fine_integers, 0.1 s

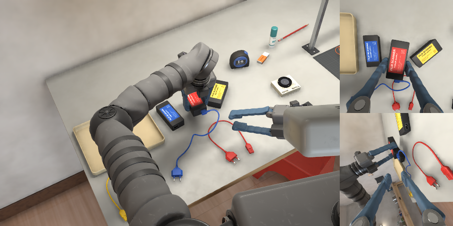R 502 -5 124, 50 81 -31, -24 -21 -95, 30. L 647 86 70, 22 3 -97, 16 -99 1, 49. Camera -135 261 1010, 63 -7 -78, -19 -98 -7
50192,-542,12393,-17990,6045,-3190,2999,64656,8573,7043,-31039,-2522,-3555,4864

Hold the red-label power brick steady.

50191,-547,12397,-17990,6045,-3196,2999,63262,8726,7761,-30848,-4981,-2269,3243
